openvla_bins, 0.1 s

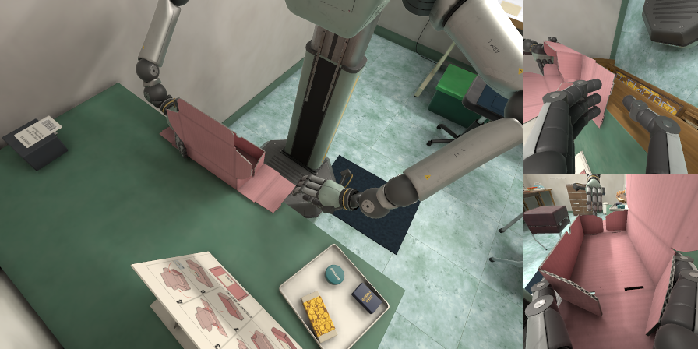R -207 -121 978, 71 70 -8, -63 58 -51, 126, tips 0 -86 138, 23 83 142, 0 80 143, -23 76 145. L 130 56 889, -66 -7 75, 53 67 53, 31, tips 0 27 145, 23 -22 146, 0 -22 147, -23 -22 147. Base. Camera 1577, 7 -54 -84

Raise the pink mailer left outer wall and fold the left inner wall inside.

128 128 128 128 128 128 255 128 129 128 128 127 129 128 128 128 128 128 128 128 134 138 124 127 130 53 128 134 130 128 125 129 128 125 129 128 126 129 128 128 128
